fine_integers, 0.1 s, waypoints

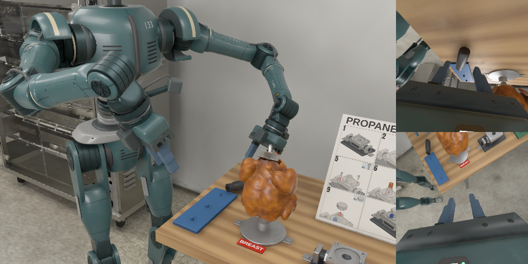R 608 -180 1130, -2 47 -88, 100 4 0, 34. L 415 244 913, -5 -56 -83, 100 -8 -1, 55. Base. Camera 1189 -523 1468, -75 54 -38, 58 81 1
60814,-18002,113035,-19035,-19840,-4725,3413,41531,24410,91338,19674,18220,-6091,5470,0,0,0

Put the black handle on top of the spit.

60844,-17948,113089,-18892,-19773,-4674,3413,41638,23709,90340,19621,18078,-5882,5470,1,-3,-3
